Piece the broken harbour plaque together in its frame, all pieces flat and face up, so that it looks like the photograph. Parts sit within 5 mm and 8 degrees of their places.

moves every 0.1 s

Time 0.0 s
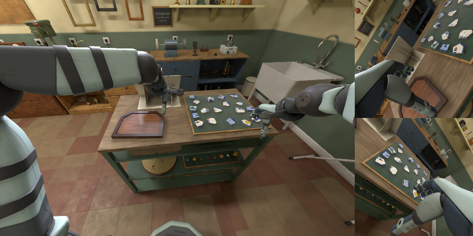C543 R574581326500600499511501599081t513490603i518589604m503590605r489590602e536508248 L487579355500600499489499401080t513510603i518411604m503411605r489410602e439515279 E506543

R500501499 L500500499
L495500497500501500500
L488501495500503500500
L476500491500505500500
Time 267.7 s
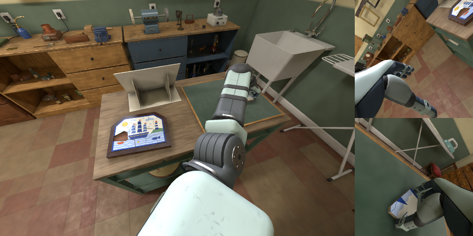C553 R620634395501600499599499486044t513500605i513576605m505536555r492534550e555563344 L369573208500600500541500409080t513510603i518411604m503410605r489410602e416546141 E445553

R493480501501496500500m500501498r500501498
R480474503500491500500
R464477504500485500500
R450487506500479500500
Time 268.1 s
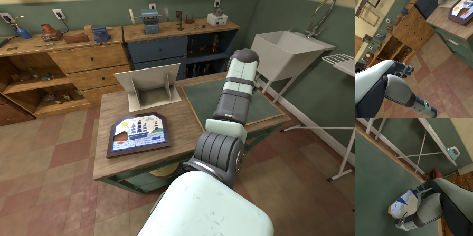C553 R613626396501600500600499495044t513500605i513576605m505537553r492535548e552548341 L369573208500600500541500409080t513510603i518411604m503410605r489410602e416546141 E445553

R443495507500475500500r499501499e473461491
R441498505500473500500e465466492
R440500501499473500500
R440500497500473500500e473474488
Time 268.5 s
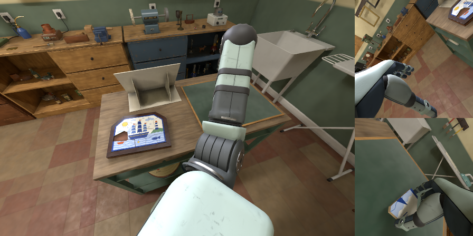C553 R585623399502600500592498538044t513500605i513576605m505537553r491536547e539533337 L369573208500600500541500409080t513510603i518411604m503410605r489410602e416546141 E445553

R441500494500472500500e471476487
R442501490500471500500e475479486
R443501487499471501500
R444500485499472501500
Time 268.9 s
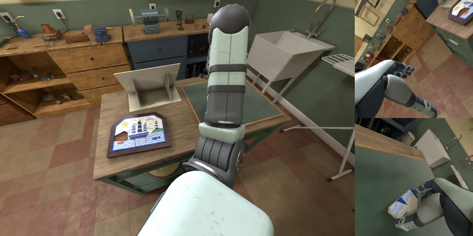C553 R559623395502600500568499574044t513500605i513576605m505537553r491536547e529523331 L369573208500600500541500409080t513510603i518411604m503410605r489410602e416546141 E445553

R446500483500472500500e475485485
R446500481500471500500e475487486
R446500479500471500500
R446500478500471500500
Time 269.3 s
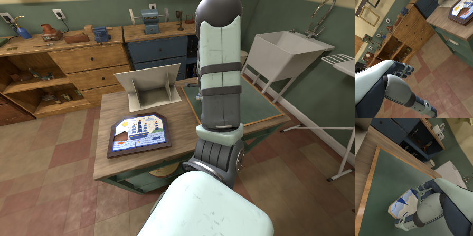C553 R538624389502600501535499594044t513500605i513576605m505537553r491536547e520518325 L369573208500600500541500409080t513510603i518411604m503410605r489410602e416547141 E445553

R448501476499472500500
R448501475499472500500
R448500474500471500500
R449500472499471500500
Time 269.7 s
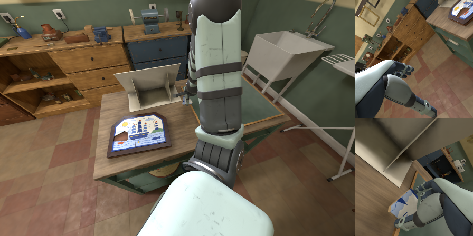C553 R511624377503600501486499599044t513500605i513576605m505537553r491536547e516514320 L369573208500600500541500409080t513510603i518411604m503410605r489410602e416547141 E445553

R450500471499471500500
R451500471499471500500
R451500470499472500500
R451501469499472500500
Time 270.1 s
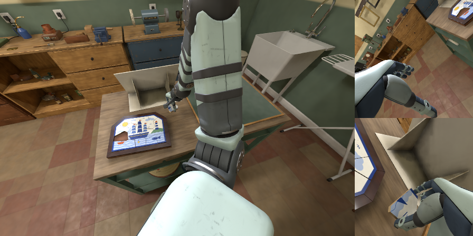C553 R492624366503600501450501587044t513500605i513576605m505537553r491536547e513512316 L369573208500600500541500409080t513510603i518411604m503410605r489410602e416547141 E445553

R452501468499472500500
R452500467499472501500
R452500467500471501500
R453500466500471500500
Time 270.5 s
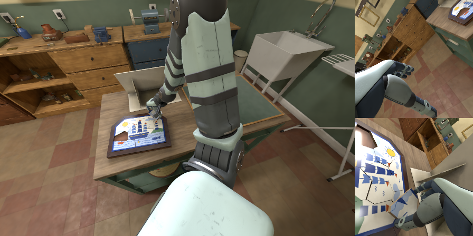C553 R467624350503600501415502553044t513500605i513576605m505537553r491536547e507513315 L369573208500600500541500409080t513510603i518411604m503410605r489410602e416547141 E445553

R453500466499472499500
R453500465499473500500
R453500465499472500500
R454501465499472500500
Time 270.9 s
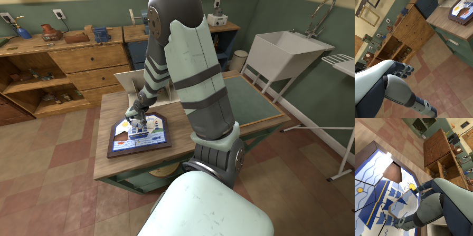C553 R446624335503600501401503513044t513500605i513576605m505537553r491536547e498515313 L369573208500600500541500409080t513510603i518411604m503410605r489410602e416547141 E445553

R457503468499474500500e480512502
R463506472499477500500e481515504
R473510480500483500500e481515503
R485514488500491500500
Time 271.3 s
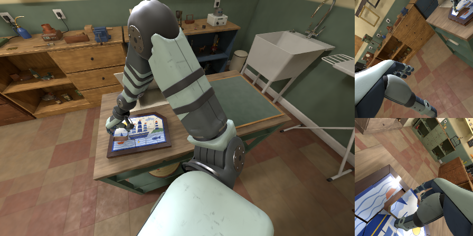C553 R429626323504600501402504478044t513500605i513576605m505537553r491536547e489521313 L369573208500600500541500409080t513510603i518411604m503410605r489410602e416547141 E445553

R494512495500496501500
R499506499
hold
hold
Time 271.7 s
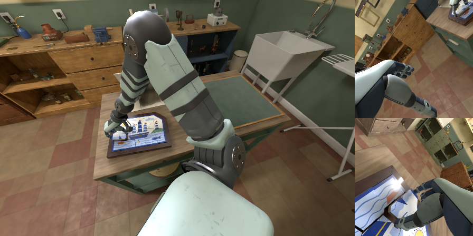C553 R427630321503600501403503475044t513500605i513576605m505537553r491536547e486524314 L369573208500600500541500409080t513510603i518411604m503410605r489410602e416547141 E445553

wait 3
R502500500
hold
R502500500
hold
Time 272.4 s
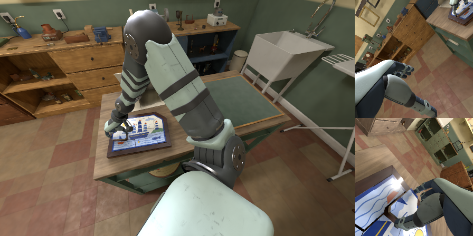C553 R428629321503600501403503475044t513500605i513576605m505537553r491536547e486524314 L369573208500600500541500409080t513510603i518411604m503410605r489410602e416547141 E445553

hold
R501503500500500499500
R500506501500501499500
R500507501
R501506501
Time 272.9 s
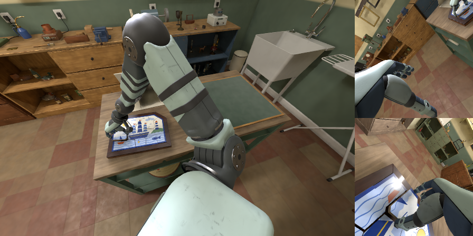C553 R427631322504600501403504476044t513500605i513576605m505537553r491536547e485525315 L369573208500600500541500409080t513510603i518411604m503410605r489410602e416547141 E445553

R501506500
R501507500
R501505499
hold
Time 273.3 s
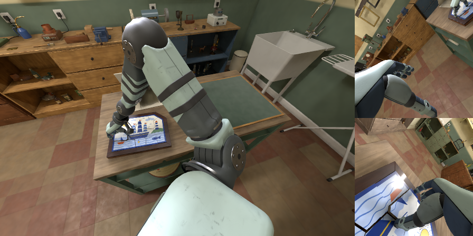C553 R427634322504600501403504476044t513500605i513576605m505537553r491536547e484526316 L369573208500600500541500409080t513510603i518411604m503410605r489410602e416547141 E445553

hold
hold
R501501500t500506501i500494501
Rt501500500i500499500
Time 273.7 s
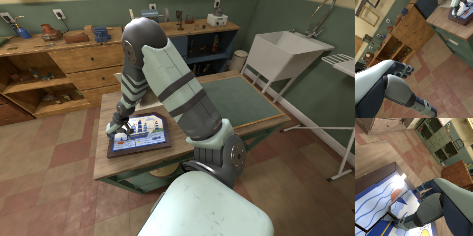C553 R427634322504600501403504476045t512500605i513577605m505537553r491536547e484526316 L369573208500600500541500409080t513510603i518411604m503410605r489410602e416547141 E445553

Rt500499500i500501500
hold
Rt500499500i500501500
Ri500501500
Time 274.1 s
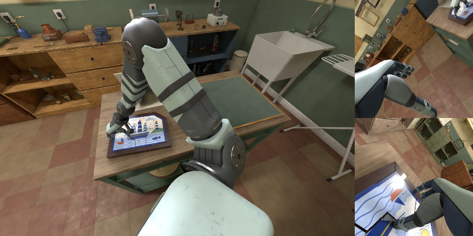C553 R427634322504600501403504476047t513498605i513578605m505537553r491536547e484526316 L369573208500600500541500409080t513510603i518411604m503410605r489410602e416547141 E445553

Rt500497500i500503500
hold
Ri500504500m500499504r500499503
Rm500499506r500499504
R501496500m500499506r500499504
R501489500m500500505r500499505
